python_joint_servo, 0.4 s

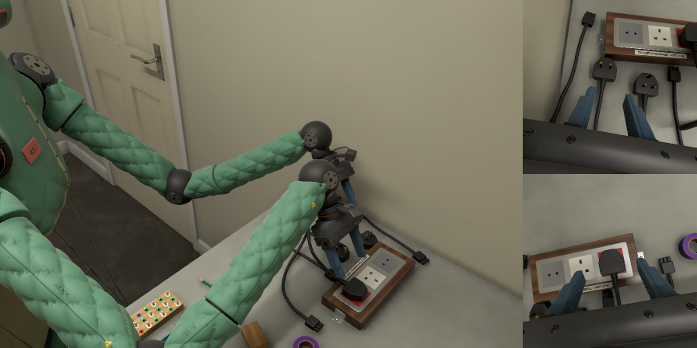R joints 54 39 -42 98 30 -112 -100, 883 -368 922, 31 -39 -86, -78 -62 0, 74. L joints 45 -10 -18 80 28 -91 -31, 946 -146 892, 33 -53 -78, -87 -49 -4, 40. Torso joints 605. Camera 594 -1009 1656, 11 80 -58, 99 -14 -1
right.servo_j([0.941, 0.680, -0.732, 1.713, 0.527, -1.958, -1.752])
right.gripper.move(0.074)
left.servo_j([0.791, -0.171, -0.319, 1.391, 0.488, -1.587, -0.539])
left.gripper.move(0.040)
torso.move(0.605)

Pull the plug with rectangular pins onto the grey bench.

left.servo_j([0.795, -0.182, -0.308, 1.359, 0.474, -1.579, -0.499])
